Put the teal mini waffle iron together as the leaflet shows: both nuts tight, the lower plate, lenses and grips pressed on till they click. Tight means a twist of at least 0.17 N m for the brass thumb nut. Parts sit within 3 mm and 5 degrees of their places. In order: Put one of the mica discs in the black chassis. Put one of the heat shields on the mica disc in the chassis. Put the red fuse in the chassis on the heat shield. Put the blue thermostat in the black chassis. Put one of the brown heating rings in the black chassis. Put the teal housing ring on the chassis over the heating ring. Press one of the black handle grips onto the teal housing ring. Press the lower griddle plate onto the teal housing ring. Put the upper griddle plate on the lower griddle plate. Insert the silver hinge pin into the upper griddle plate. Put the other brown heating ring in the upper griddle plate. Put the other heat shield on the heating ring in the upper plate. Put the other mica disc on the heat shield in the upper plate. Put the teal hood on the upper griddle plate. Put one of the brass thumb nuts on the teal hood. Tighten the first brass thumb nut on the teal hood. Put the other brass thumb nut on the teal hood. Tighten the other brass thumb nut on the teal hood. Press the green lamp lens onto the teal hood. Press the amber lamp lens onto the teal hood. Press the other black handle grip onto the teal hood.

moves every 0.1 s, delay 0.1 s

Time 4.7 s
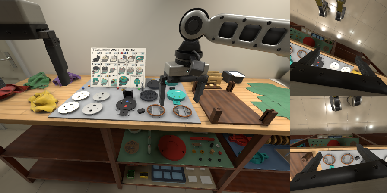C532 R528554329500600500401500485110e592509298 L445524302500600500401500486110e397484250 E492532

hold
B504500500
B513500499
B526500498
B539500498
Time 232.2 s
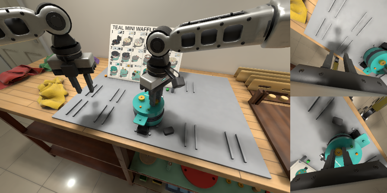C542 R509576328500600500416500445023e573504299 L446565331500600500599500512032e392515284 E501542

R500500500500558500500
R500500500500558500500e493487496
R500500500500558499500
R500500500500559499500
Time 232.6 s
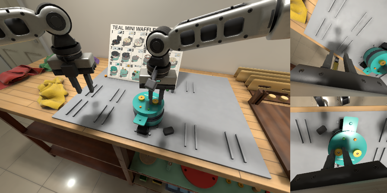C542 R509576328500600500404500528023e571499297 L447565331500600500599500512032e392515284 E501542

R500500500500559500500e492487495
R500500500500558500500
R500500500500558500500e490486494
R500500500500558500500
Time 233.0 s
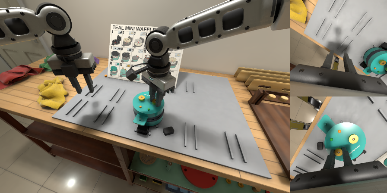C542 R509576328500600500459500591023e567493295 L447565331500600500599500512032e392515284 E501542

R500499500500554500500
R500499500500535500500
hold
hold
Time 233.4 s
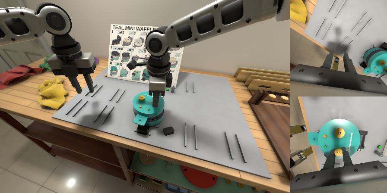C542 R510576328500600500511500599023e565490294 L447565331500600500599500512032e392515284 E501542

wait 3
R500498500
hold
hold
R500498500500489500509e500499500
R500498500500477500500
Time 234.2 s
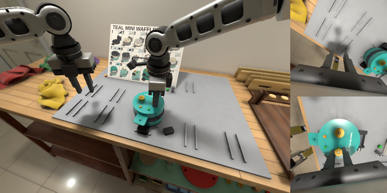C542 R510576328500600500509500600025e565490293 L447565331500600500599500512032e392515284 E501542

R500500499500463500500
R500501500500453500500
R500501500500449500500e509511504
R500500500500448500500
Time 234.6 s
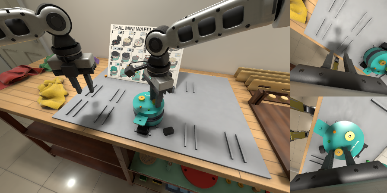C542 R509576328500600500452500588032e567494295 L446565331500600500599500512032e392515284 E501542

R500500499500447500500
R500501500500447500500e506511504
R500501500500448500500
R500500500500448500500
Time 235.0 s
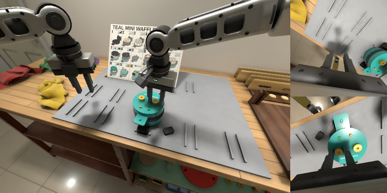C542 R509576328500600500404500528032e571498297 L446565331500600500599500512032e392514284 E501542

R500500500500447500500e504508503
R500500500500447500500
R499500500500447499500
R500500500500448499500
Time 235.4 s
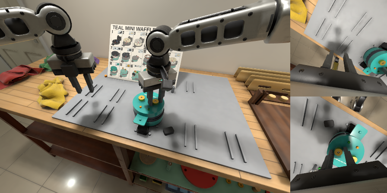C542 R509576328500600500412500452032e573503298 L447565331500600500599500512032e392514284 E501542

R500500500500448500500e503508502
R500500500500451500500
R500500500500469500500
R501500500500489500500
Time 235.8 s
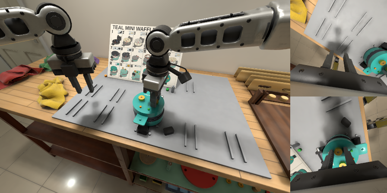C542 R509576328500600501466501406032e574507300 L447565331500600500599500512032e392515284 E501542

R500500500
R500500500500500500500
hold
R500500500500502500486
R500500500500512500500
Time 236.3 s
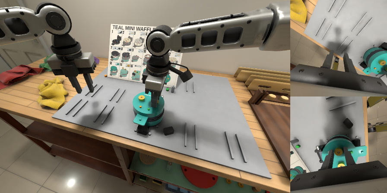C542 R509576328500600501470501405032e575507300 L447565331500600500599500512032e392514284 E501542

R500500500500525500500e497494499
R499500500500541500500
R499500500500552500500e496489497
R500500500500557500500
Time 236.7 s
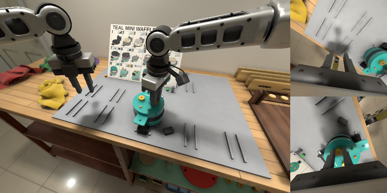C542 R509576328500600500430501428024e573504299 L447565331500600500599500512032e392515284 E501542

R500500500500559500500e495489497
R500500500500559500500
R500500500500559500500e494488496
R500500500500559500500
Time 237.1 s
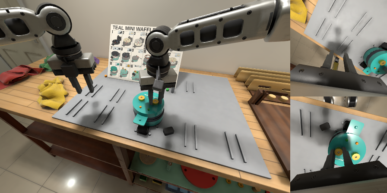C542 R509576328500600500400500506025e571500298 L447565331500600500599500512032e392515284 E501542

R500500500500487500504
hold
hold
hold
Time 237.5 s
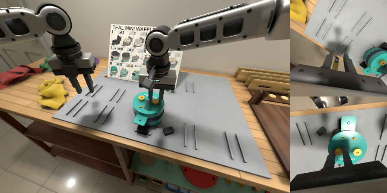C542 R509576328500600500400500509023e572501298 L446565331500600500599500512032e392515284 E501542

hold
R500500500500513500500e496495499
R500500500500526500500
R500500500500535500500
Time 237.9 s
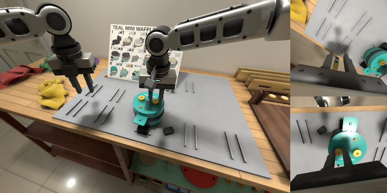C542 R509576328500600500402500518023e571500298 L446565331500600500599500512032e392515284 E501542

R500500500500539500500e495491497
R500500500500537500500
R500500500500532500500
R500500500500524500500
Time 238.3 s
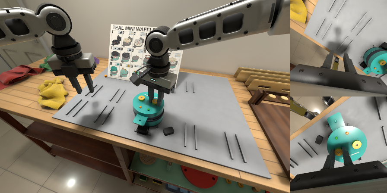C542 R509576328500600500424500565024e569497297 L447565331500600500599500512032e392515284 E501542

R500500500500518500500
R500500500500512500500
R500500500500508500500
hold
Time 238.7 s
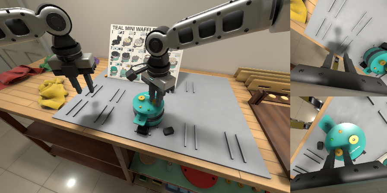C542 R509576328500600500441500581024e569496296 L447565331500600500599500512032e392515284 E501542

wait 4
R500501500
hold
hold
R500501500500501500510
R500501500500501500508
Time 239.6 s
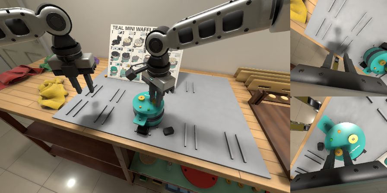C542 R509576328500600500443500582026e569496296 L447565331500600500599500512032e392515284 E501542

hold
hold
R500498500
R500494500
R501488501
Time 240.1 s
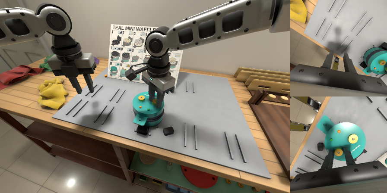C542 R509576328500600500443500582032e569496296 L447565331500600500599500512032e392515284 E501542

R502482502501502500500e501490494
R504481509501507501500e503490493
R509483518501513503500
R515491528501521505500
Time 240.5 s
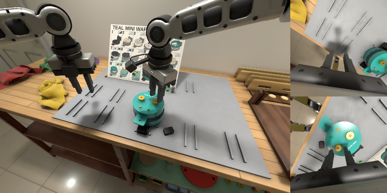C542 R511569330499600501449499586032e571493294 L447565331500600500599500512032e392515284 E501542

R519500538502529506500
R522508545502534508500
R524513548501536509500e507515506
R524517548500536509500e505520508
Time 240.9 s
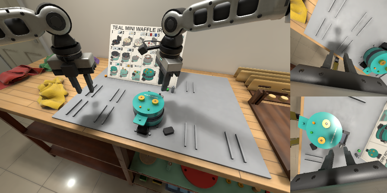C542 R519569347490599506492494599032e575498296 L447565331500600500599500512032e392515284 E501542

R523518547500534509500e506529511
R520521541499530509500
R516523534499525508500
R510523524500517506500
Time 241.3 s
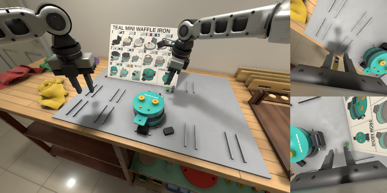C542 R529578366480597511539498592032e576510300 L446565331500600500599500512032e392515284 E501542

R504522515500510503500
R501517508500505501500
R499512503
R500507501
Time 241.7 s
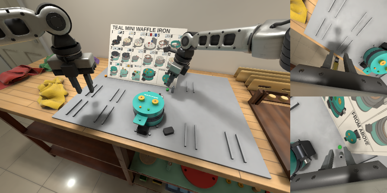C542 R531586372478597513552500585032e574516302 L447565331500600500599500512032e392515284 E501542

hold
hold
hold
R499502500
R499506501
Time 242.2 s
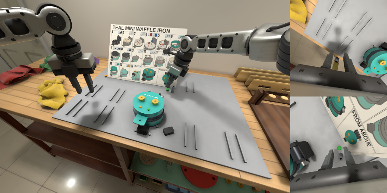C542 R530587372478597514552500585032e574516302 L447565331500600500599500512032e392515284 E501542

R498511501
R498514502
R498514502
R499512501
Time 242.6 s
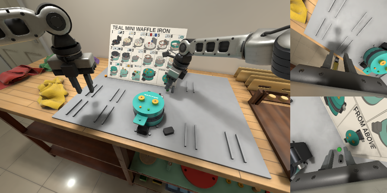C542 R530592373478597513552500585032e573520303 L447565331500600500599500512032e392515284 E501542

R499509500
R500505500
R500502500
hold
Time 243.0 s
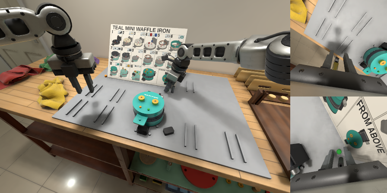C542 R529595373478597514552500586032e572521304 L447565331500600500599500512032e392515284 E501542

hold
R500501500500500500468
hold
hold
hold
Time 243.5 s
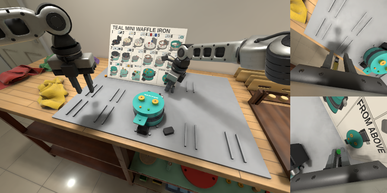C542 R529595373478597514552500586014e572521303 L447565331500600500599500512032e392515284 E501542

R500499501
R500495501
R500490500e499491499
R500484499
R497478495499498500500
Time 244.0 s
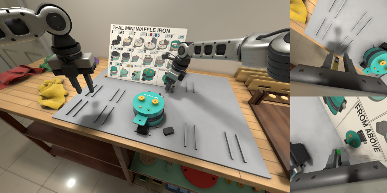C542 R529592373478597514552500586014e572519303 L447565331500600500599500512032e392515284 E501542

R495475489499495500500
R492473481500492500500
R487473472500489499500
R483475464499486499500e511474488
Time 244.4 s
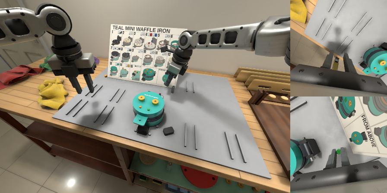C542 R526580365477597511542499591014e576510300 L446565331500600500599500512032e392515284 E501542

R481477458499483499500e510475488
R480479455499482500500e511480488
R479480453499481500500e508482489
R479483453499481500500
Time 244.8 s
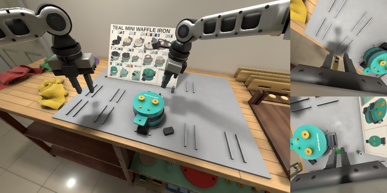C542 R517571346476597504517500599014e581500295 L446565331500600500599500512032e392515284 E501542

R479484454500482501500
R481488457500483501500
R482491461499484501500
R485496467499487501500e498494497
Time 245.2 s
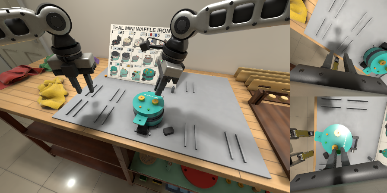C542 R509565327475597498491500600014e583496292 L446565331500600500599500512032e392515284 E501542

R488499475499490501500
R492502484500493501500
R496504492
R499503497500499500500
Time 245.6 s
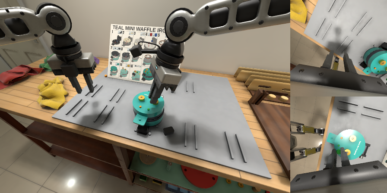C542 R505566320474597495480500598014e582495291 L447565331500600500599500512032e392515284 E501542

hold
R500501500
hold
hold
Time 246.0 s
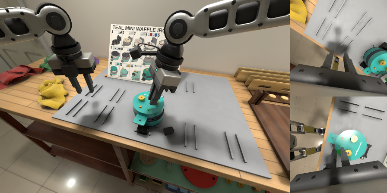C542 R505566319475597495480500598014e582495291 L447565331500600500599500512032e392515284 E501542

hold
R497504500
R495508500
R493513500
R493514501
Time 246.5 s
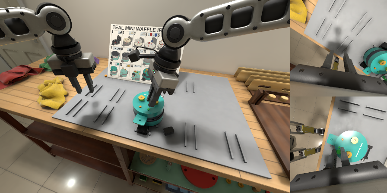C542 R503569319475597495480500598014e580496293 L447565331500600500599500512032e392515284 E501542

R495513501
R498511500
R500508499
R500505500
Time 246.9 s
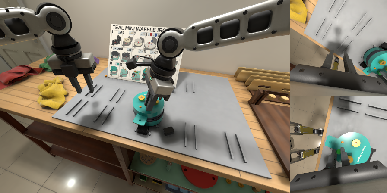C542 R502574319474597495480499598014e579498294 L447565331500600500599500512032e392515284 E501542

hold
R500501500
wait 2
R500505500
R500508500
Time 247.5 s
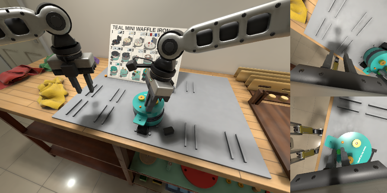C542 R502575320474597495480499598014e579499295 L446565331500600500599500512032e392515284 E501542

R500511500
R500513500
R500515500
R500515500
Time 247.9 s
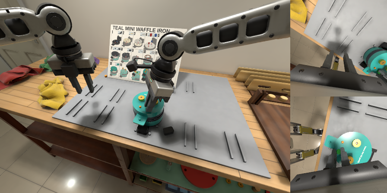C542 R502575320474596496480499598014e579499295 L446565331500600500599500512032e392515285 E501542

R500512500
R500508500
R500504500
R500500500e498496499
R500499500
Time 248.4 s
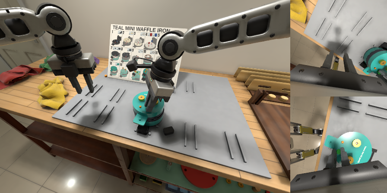C542 R502575319474596495480500598014e579498295 L446565331500600500599500512032e392515284 E501542

hold
hold
R500499500500500500512
hold
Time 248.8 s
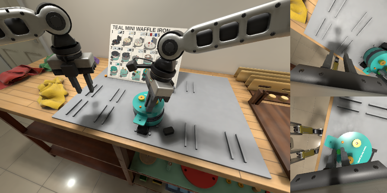C542 R502575319474597495480500598014e579498294 L446565331500600500599500512032e392515284 E501542

hold
hold
R500497500
R501493500
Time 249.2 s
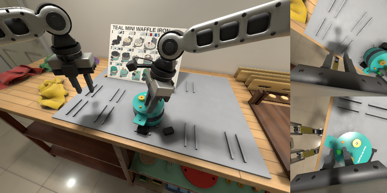C542 R502575319474597495480500598026e579498294 L447565331500600500599500512032e392515284 E501542

R501487500
R500482500
R499480500
R499482500
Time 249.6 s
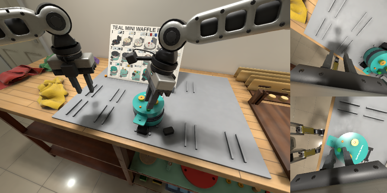C542 R502567319474597495480500598026e580496293 L447565331500600500599500512032e392515284 E501542

R500489500
R500495500
hold
hold
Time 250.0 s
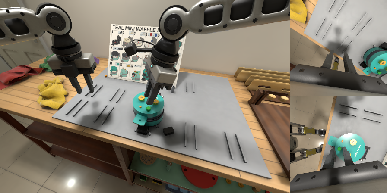C542 R502564319474597495480500598026e580495292 L447565331500600500599500512032e392515284 E501542

hold
B500500497
B500500489
B500500478
L501500500 B500500465
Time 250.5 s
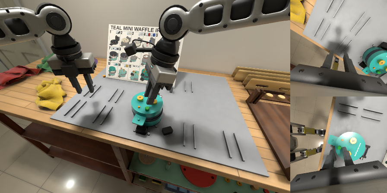C542 R502564319475597495480500598026e580495292 L447565331500600500599500512032e392515284 E501542

R501500500 B500500454
L501500501 B500500445
R501500500 L501500501 B500500437
L501500500 B500500430
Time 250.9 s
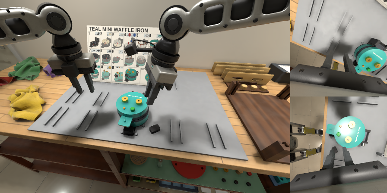C542 R502564319474597495480500598026e578495294 L447565331500600500599500512032e391515282 E501542

B500500425
B500500423
B500500423
B500500424
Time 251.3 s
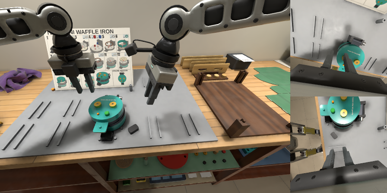C542 R502564319474597495480500598026e578495294 L447565331500600500599500512032e390515281 E501542

B500500427
B500500432
L500500500 B500500439
B500500448
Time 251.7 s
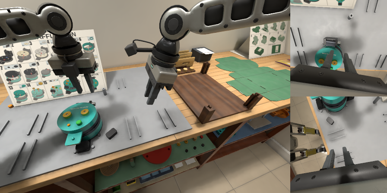C542 R502564319474597495480500598026e578495294 L447565331500600500599500512032e391515282 E501542

B500500458
L499500500 B500500468
R499500500 B500500480
L499500499 B500500492
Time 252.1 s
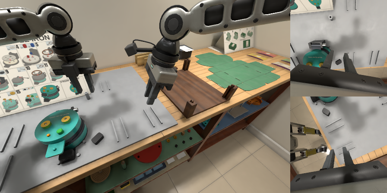C542 R502564319474597495480500598026e580495292 L447565331500600500599500512032e392515285 E501542

L498500499
R499500500
L500500500
hold
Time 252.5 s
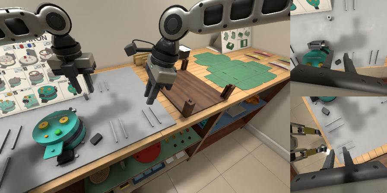C542 R502564319474597495480500598026e580495292 L446565331500600500599500512032e392515284 E501542

hold
hold
L493500499500496500500
L484499498501491499500
L472498497502484499500
